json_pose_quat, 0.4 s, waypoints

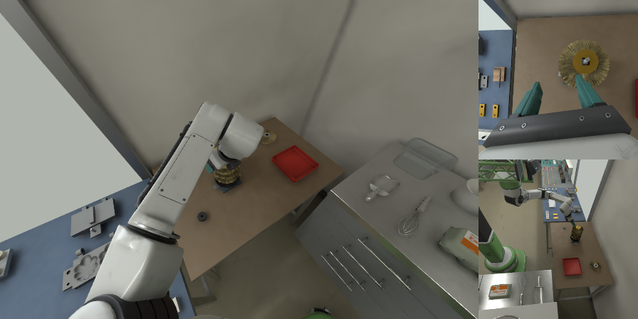R 835 41 227, 49 11 -87, 22 -98 0, 66. Base. Head -31 50. Camera 508 155 649, 55 -33 -77, -52 -86 0
{"arm": {"position": [0.835, 0.041, 0.227], "rotation": [0.027, -0.960, -0.107, -0.257], "gripper": 0.066}, "base": [0.000, 0.000, 0.000], "head": [-0.541, 0.872]}

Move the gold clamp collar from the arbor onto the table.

{"arm": {"position": [0.857, -0.012, 0.240], "rotation": [0.015, -0.888, -0.038, -0.459]}}
